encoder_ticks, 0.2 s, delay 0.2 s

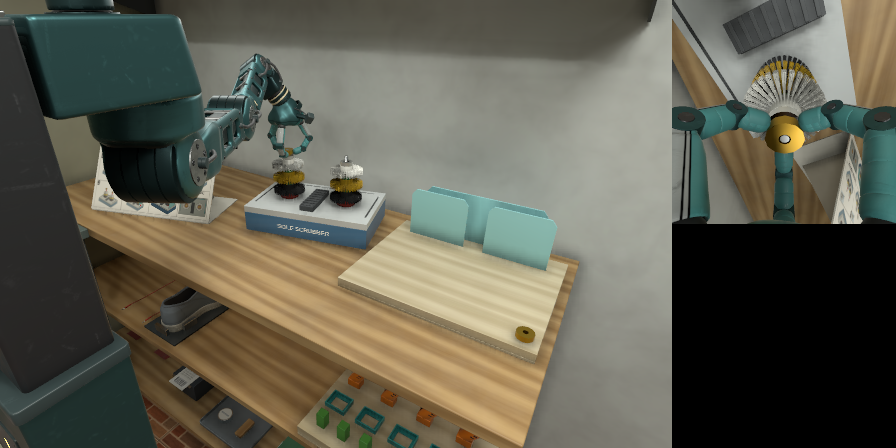R joints -32 81 31 -37 -93 -120, 645 276 1004, 0 0 -100, -81 59 0, 31, tips 0 -23 136, 20 12 136, -21 12 136. Torso joints 557. Base. Camera -215 -488 1366, 73 51 -45, 57 -82 0
1684,2967,2397,1632,986,684,31,0,-23,136,20,12,136,-21,12,136,557,0,0,2048

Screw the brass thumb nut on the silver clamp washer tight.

1684,2958,2418,1637,987,665,34,0,-25,135,21,12,135,-23,13,135,557,0,0,2048
